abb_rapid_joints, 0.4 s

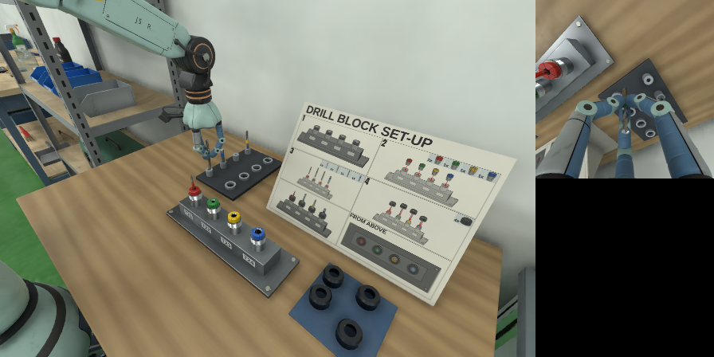R joints 0 13 98 0 59 -24, 459 -2 125, 0 0 -100, 91 41 0, 3, tips 0 -9 146, 8 4 147, -9 6 146. Torso joints 226. Base. Camera 107 -513 481, 62 51 -59, 65 -76 1
MoveAbsJ [0.3,12.6,98.5,0.4,59.1,-24.4], vmax, fine, tool0;
g_MoveTo 3.3;
Set_thumb [0.0,-8.8,146.2];
Set_index [8.2,4.3,146.6];
Set_middle [-9.5,5.5,146.4];
Set_torso [226.0];
Set_base [0.0,0.0,0.0];

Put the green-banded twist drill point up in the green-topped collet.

MoveAbsJ [11.6,4.7,104.4,2.3,61.6,-36.4], vmax, fine, tool0;
g_MoveTo 0.0;
Set_thumb [0.0,-2.2,142.7];
Set_index [-0.7,-0.3,141.6];
Set_middle [-0.8,0.8,141.4];
Set_base [0.1,0.0,0.0];
